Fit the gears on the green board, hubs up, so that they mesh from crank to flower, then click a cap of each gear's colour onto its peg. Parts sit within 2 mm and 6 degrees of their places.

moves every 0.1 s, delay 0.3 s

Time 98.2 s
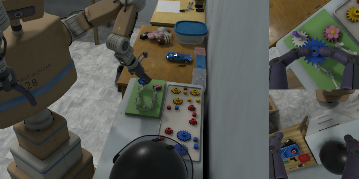C537 R418628388500600500556500583126t500426646i500574647e366569410 L511703536539585536567500426013t500517630i500487631e496603542

L499499502
L499500504500501500500
L499502504500502500500
L498503502500502500500
L499504500499502500500
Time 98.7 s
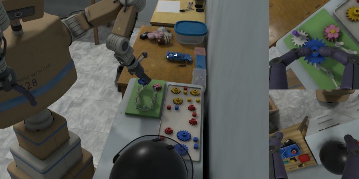C537 R418628388500600500556500583126t500426646i500574647e366569410 L511703536540585535567500426013t500517630i500487631e497604542

L499504500
L499504501500501500500
L499505500
L499505500
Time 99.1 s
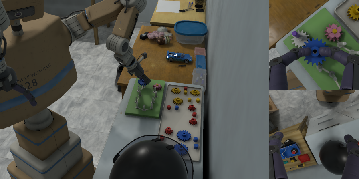C537 R418628388500600500556500583126t500426646i500574647e366569410 L511704537540585534565500424013t500517630i500487631e497605542

L499505500
L498504500
L498504500
L499504500
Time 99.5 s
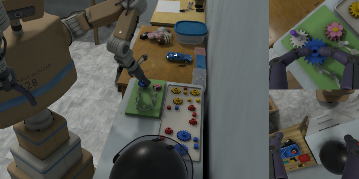C537 R418628388500600500556500583126t500426646i500574647e366569410 L511707537540585534564500423013t500517630i500487631e498607541

L499504500
L499504500
L499502500
hold
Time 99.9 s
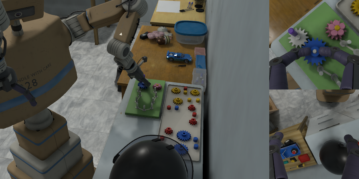C537 R418628388500600500556500583126t500426646i500574647e366569410 L511710537540585534564500423013t500517630i500487631e499609540

hold
Lt500498499i500504498
Lt500499500i500501500
L499498501t500502500i500498500
L499497501t500504500i500496500
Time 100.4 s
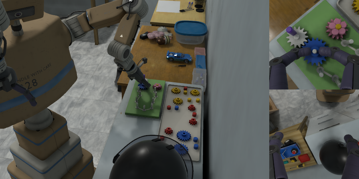C537 R418628388500600500556500583126t500426646i500574647e366569410 L511711537541585534564500423013t500517630i500487631e499610540

L499496500t500509499i500490499
L499495500t500507500
L499491500t500503500i500494500
L499487499
